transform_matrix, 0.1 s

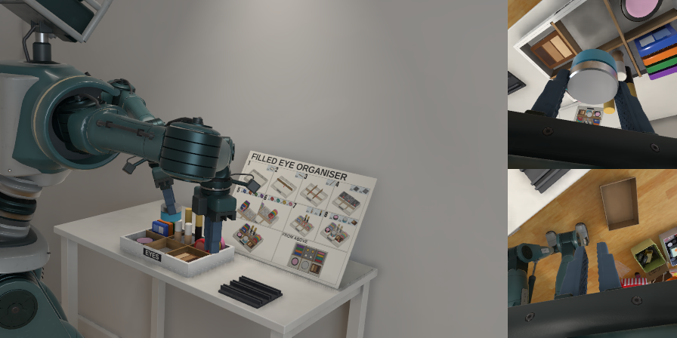R 298 -302 159, 0 0 -100, -5 -100 0, 13. L 365 28 144, 24 -11 -96, 44 90 0, 55. Base. Camera -296 -1292 604, 56 80 -23, 83 -56 7
right matrix: 0.999 -0.050 -0.002 0.298 -0.050 -0.999 0.004 -0.302 -0.002 -0.004 -1.000 0.159; gripper: 0.013
left matrix: -0.866 0.441 0.237 0.365 0.426 0.897 -0.113 0.028 -0.263 0.003 -0.965 0.144; gripper: 0.055
base: 0.000 0.000 0.000

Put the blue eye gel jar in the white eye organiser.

right matrix: 0.999 -0.050 -0.001 0.298 -0.050 -0.999 0.005 -0.302 -0.002 -0.005 -1.000 0.160
left matrix: -0.861 0.453 0.231 0.350 0.436 0.892 -0.120 0.022 -0.260 -0.002 -0.966 0.107; gripper: 0.050
